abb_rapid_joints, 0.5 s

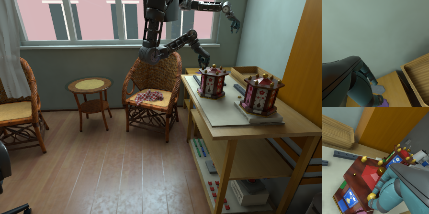R joints -12 14 -55 125 -37 -93 65, 287 -29 985, 0 0 -100, 96 -27 0, 4, tips 15 33 124, 16 60 125, 7 44 66, -10 41 57. L joints -19 79 15 100 54 -59 44, 500 596 1147, 0 0 -100, -87 -50 0, 14, tips 15 -26 124, 15 -68 126, 6 -44 74, -10 -40 66. Torso joints 553. Base. Camera 353 -1399 1375, -23 85 -47, 97 26 0
T_ROB_R: MoveAbsJ [-12.0,14.2,-55.4,125.1,-36.8,-92.6,65.4], vmax, fine, tool0;
T_ROB_R: g_MoveTo 4.2;
T_ROB_R: Set_thumb [15.1,33.0,124.3];
T_ROB_R: Set_index [15.5,60.1,125.2];
T_ROB_R: Set_middle [6.9,44.2,65.5];
T_ROB_R: Set_ring [-9.9,41.2,57.4];
T_ROB_L: MoveAbsJ [-18.7,78.7,14.6,99.9,53.7,-59.2,44.3], vmax, fine, tool0;
T_ROB_L: g_MoveTo 14.4;
T_ROB_L: Set_thumb [15.0,-26.3,124.4];
T_ROB_L: Set_index [15.4,-67.5,125.6];
T_ROB_L: Set_middle [6.3,-43.9,74.2];
T_ROB_L: Set_ring [-9.9,-39.9,65.8];
Set_torso [552.6];
Set_base [0.0,0.0,0.0];

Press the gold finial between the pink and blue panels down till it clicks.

T_ROB_R: MoveAbsJ [-12.2,14.3,-55.3,124.6,-36.7,-92.0,65.7], vmax, fine, tool0;
T_ROB_R: g_MoveTo 11.4;
T_ROB_R: Set_thumb [14.9,27.2,124.5];
T_ROB_R: Set_index [15.3,65.6,125.5];
T_ROB_R: Set_middle [6.9,44.2,66.5];
T_ROB_R: Set_ring [-9.9,40.2,58.4];
T_ROB_L: g_MoveTo 13.8;
T_ROB_L: Set_thumb [15.0,-25.8,124.3];
T_ROB_L: Set_index [15.3,-67.2,125.6];
T_ROB_L: Set_middle [6.1,-43.6,73.7];
T_ROB_L: Set_ring [-9.9,-39.9,65.9];
Set_base [-0.1,0.0,0.0];
